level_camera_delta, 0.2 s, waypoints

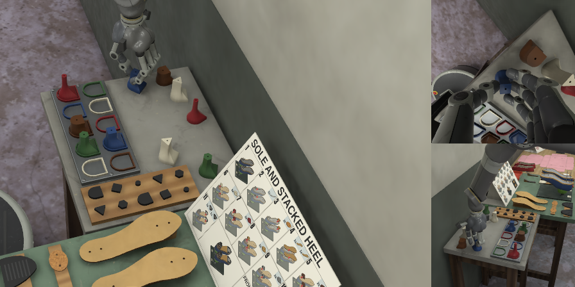R -69 1379 1494, 7 100 -2, 91 -7 -40, 17, tips 0 -18 174, 30 14 175, 0 23 178, -30 12 175. Base. Camera 1437, 9 74 67, 99 -12 0

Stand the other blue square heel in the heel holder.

R496490497500496500485t500512495i500498499m500484495r500497500
